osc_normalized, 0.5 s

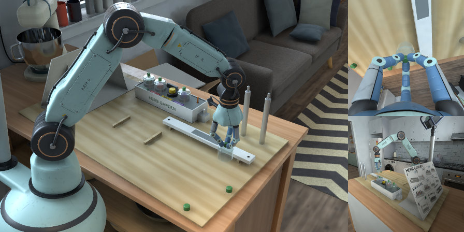R 383 -341 105, 1 -1 -100, 66 -75 1, 9, tips 0 -13 146, 10 6 147, -11 6 146. Base. Camera -556 -840 889, 67 51 -54, 60 -80 0

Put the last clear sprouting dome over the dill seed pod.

[0.318, 0.603, 0.232, 0.000, 0.000, 0.000, 1.00, 0.000, 0.000, 0.000, 0.000, 0.000, 0.000, 0.000, 0.000, 0.000, 0.000, 0.000, 0.000]
